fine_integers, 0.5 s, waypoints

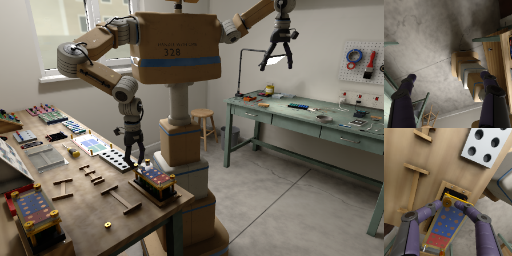R 304 -302 893, 0 0 -100, -65 76 0, 25, tips 0 -21 146, 0 21 147. L 362 304 1242, 0 0 -100, 0 -100 0, 126, tips 0 75 146, 0 -74 147. Base. Camera 1157 -440 1371, -85 38 -36, 41 91 0
30391,-30159,89284,10928,-29426,-11,2485,0,-2085,14571,0,2060,14675,36203,30384,124220,31411,18,-30,12610,0,7456,14602,0,-7403,14656,0,0,0

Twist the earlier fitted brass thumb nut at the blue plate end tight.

30342,-30466,89221,12742,-28758,10,0,0,-565,14139,0,-190,13895,36181,30387,124229,31407,18,-34,12610,0,7456,14602,0,-7403,14656,-6,-3,1
